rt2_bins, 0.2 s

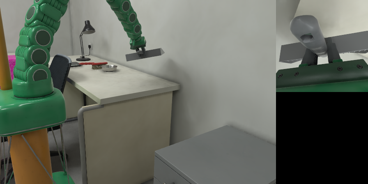R 759 165 984, 52 25 -81, -68 70 -22, 26. Camera -97 -1087 1188, 53 80 -30, 84 -55 1

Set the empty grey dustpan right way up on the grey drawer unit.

0 124 91 118 142 134 120 255
